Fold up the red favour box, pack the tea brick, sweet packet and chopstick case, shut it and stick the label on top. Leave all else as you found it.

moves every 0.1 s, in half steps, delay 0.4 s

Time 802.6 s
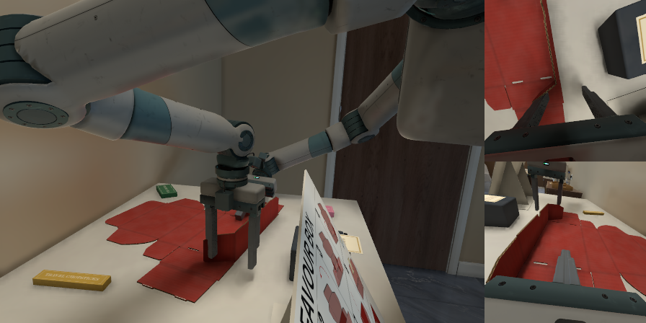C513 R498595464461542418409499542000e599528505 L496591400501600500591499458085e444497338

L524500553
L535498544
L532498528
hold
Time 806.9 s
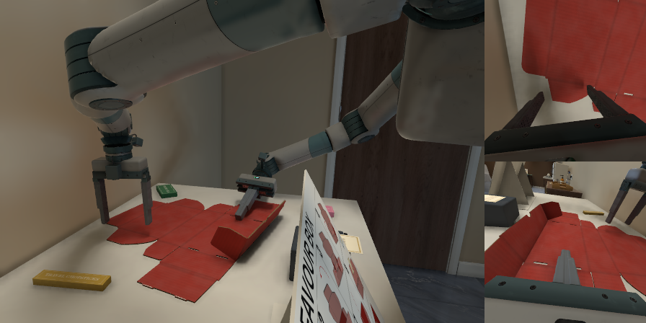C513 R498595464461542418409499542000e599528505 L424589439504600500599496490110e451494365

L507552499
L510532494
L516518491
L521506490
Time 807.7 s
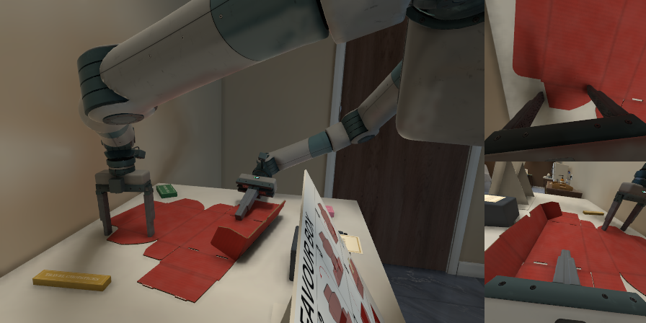C513 R498595464461542418409499542000e599528505 L426597439504600500599496490110e454500366

L513464497538500492500e460492397
L513454497549500493500e457492371
L517442496553500492500
L523428493543502492500
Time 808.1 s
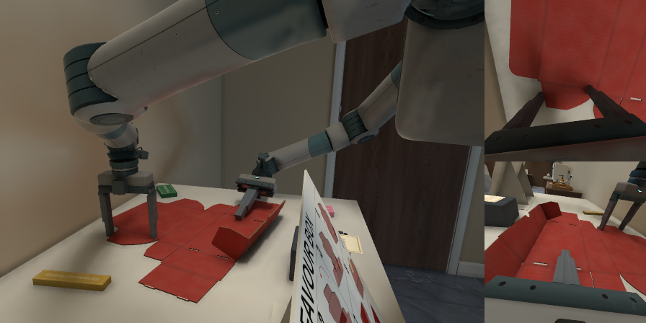C513 R498595464461542418409499542000e599528505 L428597438503600502599497490111e452499361

L531414490530502493500
L544402487
L557392481507502496500
L572390473
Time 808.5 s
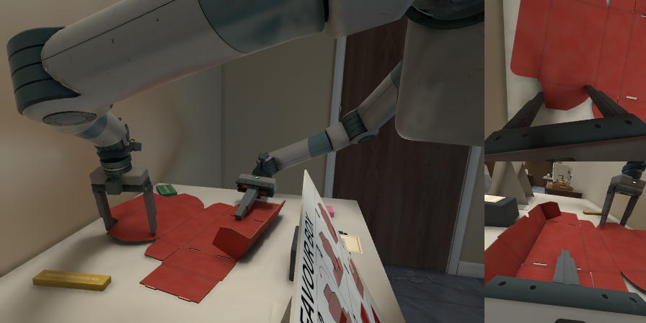C513 R498595464461542418409499542000e599528505 L428591437505597524599497489111e445498343

L582394467e484444450
L597410460499506496500e488452452
L607426454497512497500e491456455
L618448447495518497500e495468463
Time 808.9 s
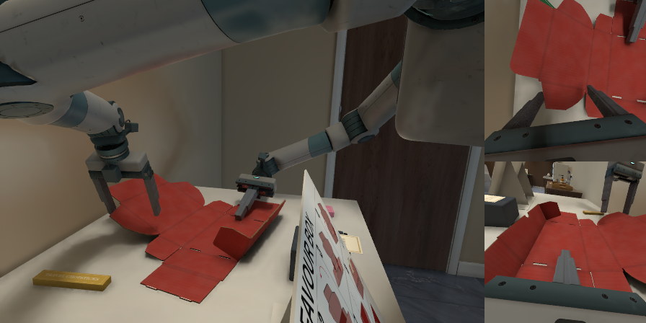C513 R498595464461542418409499542000e599528505 L433577435507593537599497489111e442493329

L623468444490522498500e496476477
L626486441486524499500
L626502441483526501500
L627514440480528504500
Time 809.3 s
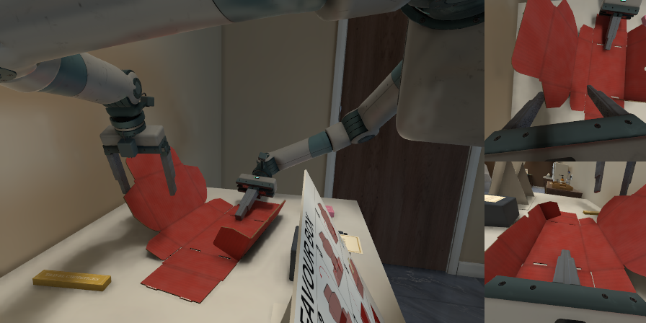C513 R498595464461542418409499542000e599528505 L446562429507593537599497487110e439485321

L624522439478530505500
L623534438478530505500e502506546
L615546437478528505500
L606562442481522506500
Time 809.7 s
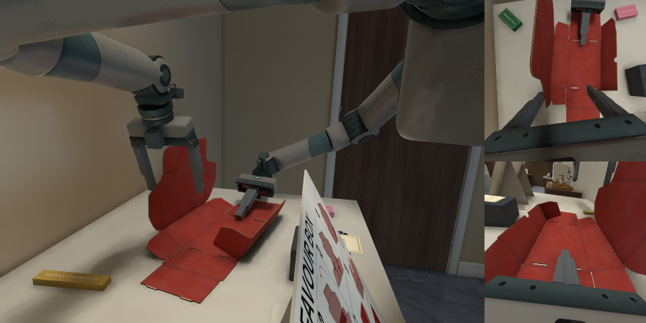C513 R498595464461542418409499542000e599528505 L465558420511595530597497477110e439482318

L588566452
L536528480
L476480512502498499500
L424446543509488495500
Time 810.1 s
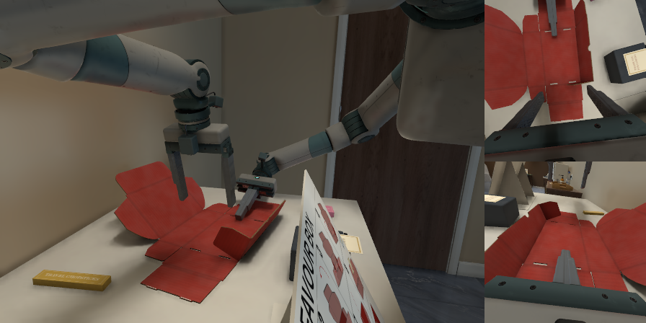C513 R499595464461542418409499542000e599528505 L484563410511598518592497462110e439483323

L397438558516480491500
L382448558519474492500
L375458548519474492500e496480443
L376468508513480497500e499480433
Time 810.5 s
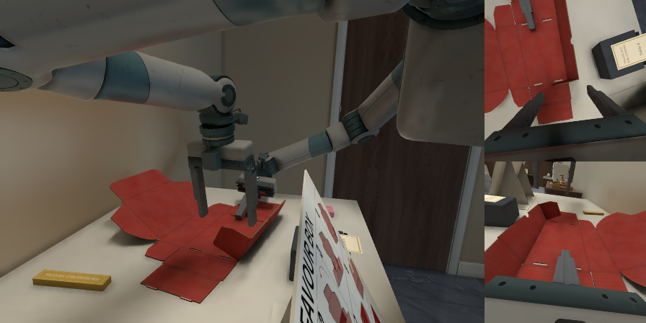C513 R498595464461542418409499542000e599528505 L492569405510599512590496457110e440486327

L378474467e501474421
L381476433501494502500
L387478422498498501500
L420484439
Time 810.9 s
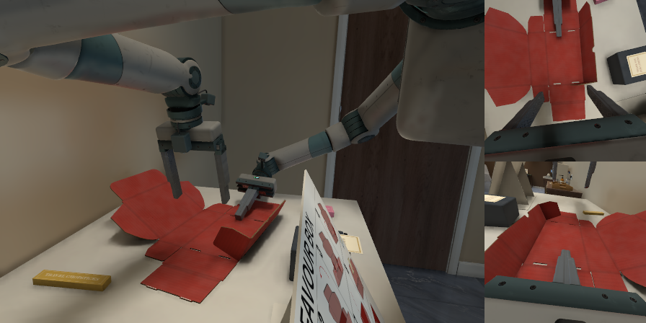C513 R498595464461542418409499542000e599528505 L476560414512597522594496468110e439482320

L453492466
hold
L494500500498500501500
hold
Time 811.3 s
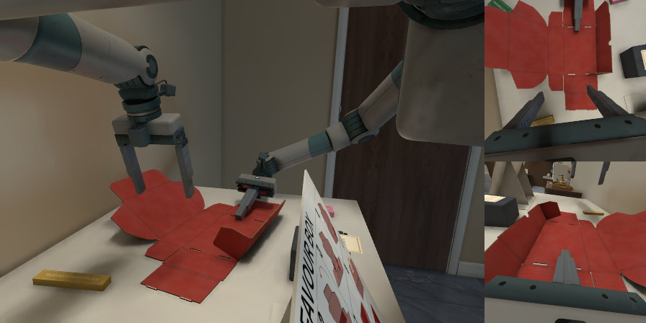C513 R498595464461542418409499542000e599528505 L457556407511596525596496472110e439478307

hold
L463514521498494501500
L423530542500486500500
L387542559500482500500e495522562
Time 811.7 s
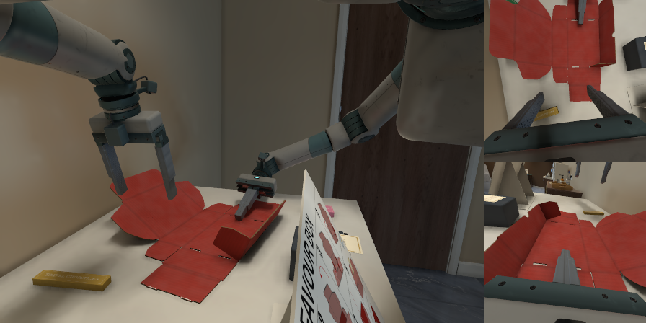C513 R498595464461542418409499542000e599528505 L451555402511596525596496472110e440477302

L375548566500480500500e495522572
L374550567500480500500e497526581
L381556569501480502500e500532589
L414570578506482500500
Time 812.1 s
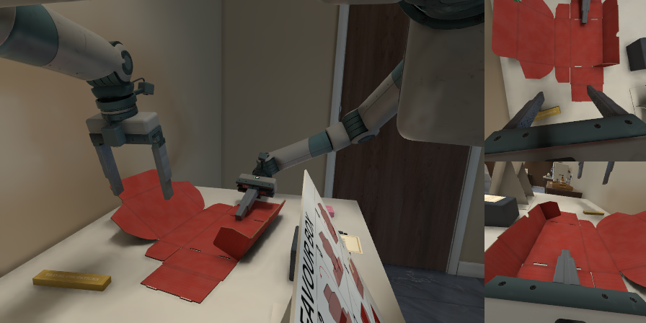C513 R499595464461543418409499542000e599528505 L447556404510596525597496475110e440478304

L455586586510486502500
L501594591514492501500
L532588588517496501500
L556554573516498500500
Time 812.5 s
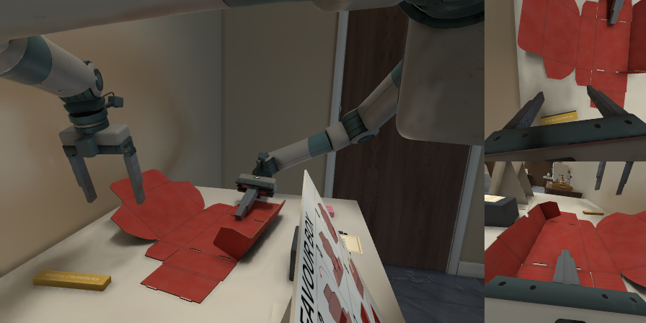C513 R498595464461542418409499542000e599528505 L427564414509596525599495485110e439481316

L569512551513500500500e505514512
L575464520508500501500
L577428495506500500500
L579410475
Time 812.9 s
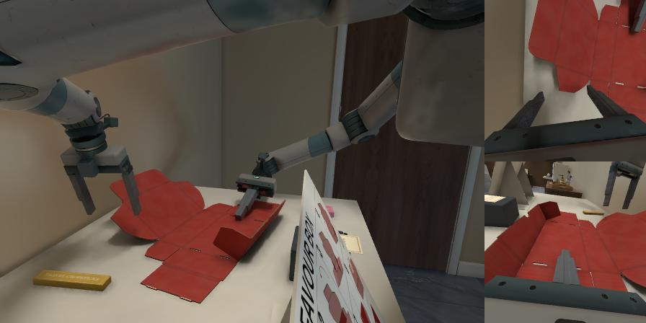C513 R498595464461542418409499542000e599528505 L423577428507595531599495490110e441491328

L581404466
L591414459499504498500
L600428454499510498500
L612450450494516500500e495468470
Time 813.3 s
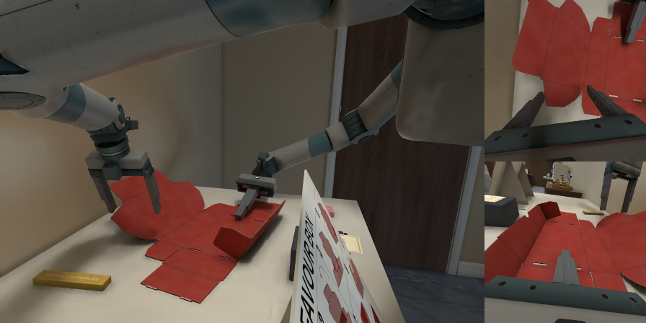C513 R498595464461542418409499542000e599528505 L434576433507593537599496490110e441491327

L618468445489520499500e496472483
L624488445484524500500e497480503
L624504442480526501500e498490520
L624518442479528502500e499498530
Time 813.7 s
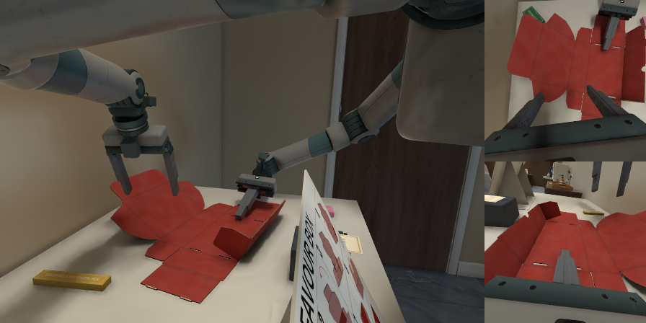C513 R498595464461542418409499542000e599528505 L448562427507592537599497489110e439484319

L623524441478528505500
L620536440478530505500
L614546440480528507500
L607562444481522506500
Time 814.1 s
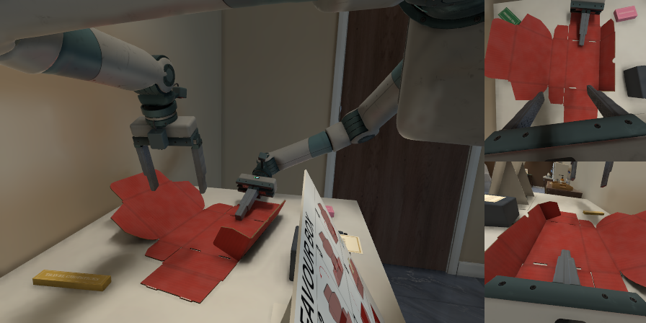C513 R498595464461542418409499542000e599528505 L466558419510595531598497478110e439480317

L589564454
L537528482
L475480513502498499500
L423446542509488495500e490454469
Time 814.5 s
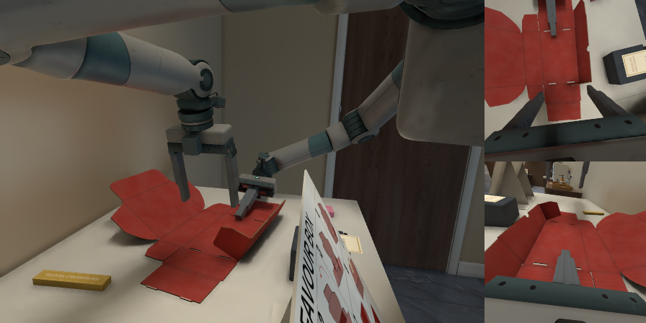C513 R498595464461542418409499542000e599528505 L485563409511598518593497464110e439482324

L395438555516480491500
L380446557519474492500
L374460543520474493500
L375468507513480497500
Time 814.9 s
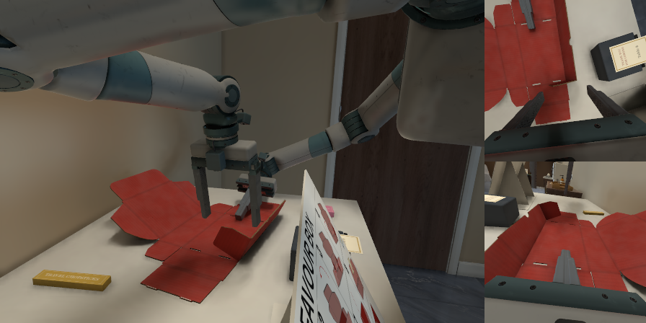C513 R498595464461542418409499542000e599528505 L494569405510599513591496459110e440486328

L378474464
L384476431500496500500e505472407
L390478420497498503500e508472410
L421484438e507478437
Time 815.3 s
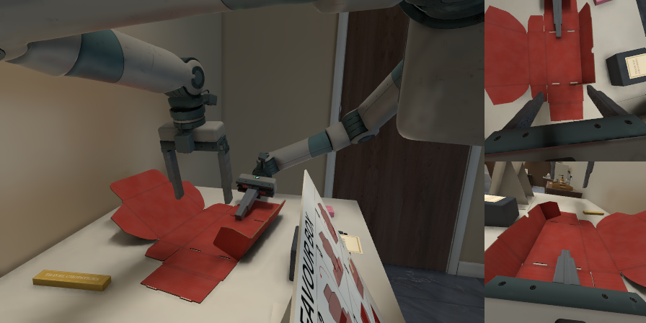C513 R498595464461542418409499542000e599528505 L477560413512597522595495470110e439480320

L455492465e504488465
hold
hold
hold
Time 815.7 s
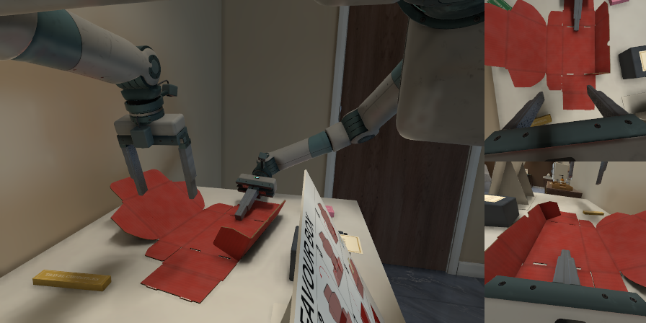C513 R498595464461542418409499542000e599528505 L458556405511596525597495474110e439477306

hold
L461514522500494500500
L421528543500490500500
L387542561499484498500
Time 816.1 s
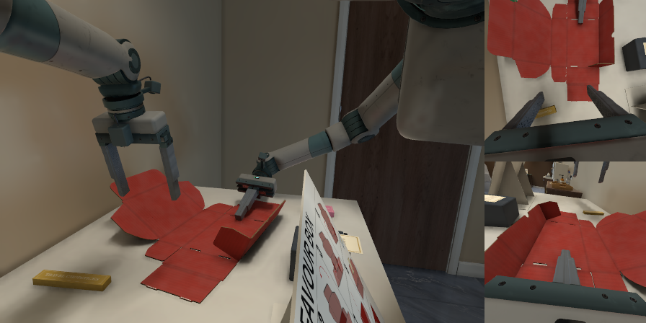C513 R498595464461542418409499542000e599528505 L453555401510596525597496475110e440475301

L374546567500484500500e494524573
L372548569500482500500e496526579
L376550571501482502500e498528588
L406564577506484500500e504542586
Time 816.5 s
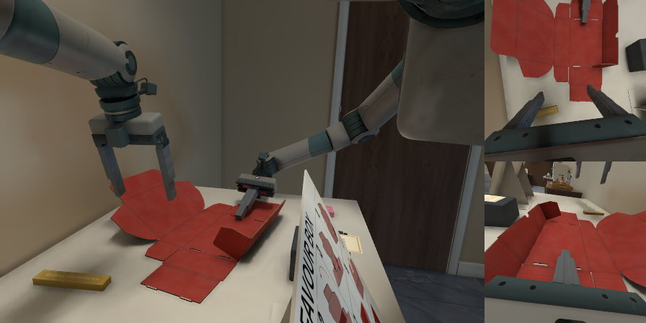C513 R499595464461543418409499542000e599528505 L449556403510596525597496477110e440476303

L440580587510488502500e510554586
L487594593514492501500
L523592593517496501500
L552564580517498501500
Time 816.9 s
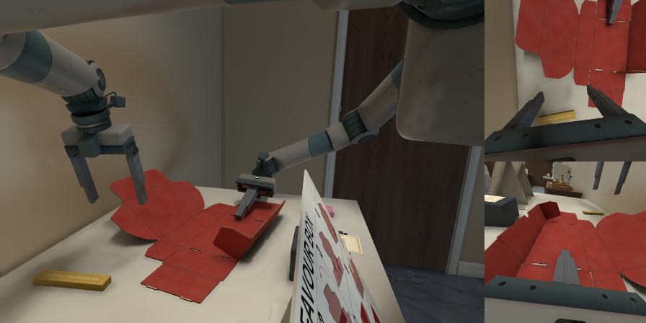C513 R498595464461542418409499542000e599528505 L429564413509596525599495485110e439480315

L568522558514500501500
L574472526
L580432498506500500500e489464465
L580408477e484446453
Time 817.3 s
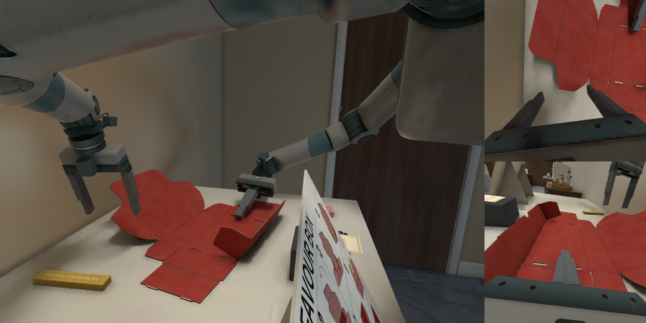C513 R498595464461542418409499542000e599528505 L423577427508595531599495490110e441489328

L582402467
L591412459499504498500
L600426454499510498500
L612446450493516498500
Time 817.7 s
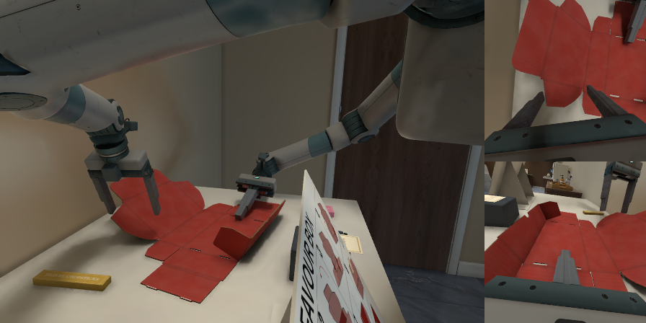C513 R498595464461542418409499542000e599528505 L434576433507593537599496490110e441491328

L618466445489520499500e496472480
L625486444484524500500
L626504441481526503500
L626516441480528504500
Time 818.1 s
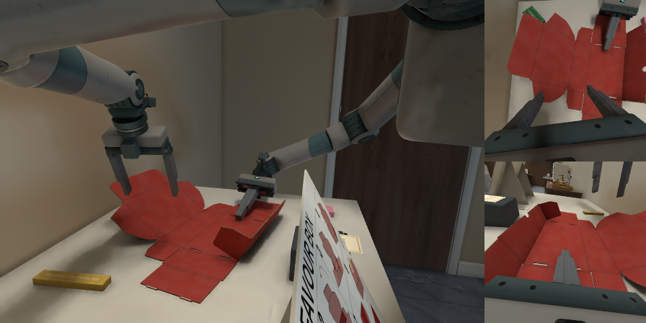C513 R498595464461542418409499542000e599528505 L447562428507592537599497489110e439483320

L624524439478528505500
L621534439478528505500e502508548
L616546439478528505500
L607562444481522506500
